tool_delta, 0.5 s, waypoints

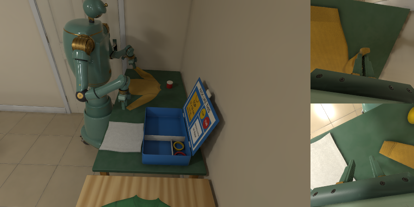R -184 746 962, -1 100 0, 16 0 99, 40. L -174 718 1589, 20 94 27, 14 -30 94, 4. Base. Camera 1597, 3 59 80, 100 -5 0

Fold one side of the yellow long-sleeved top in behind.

R500500500 L500443489490508507502 B500500500
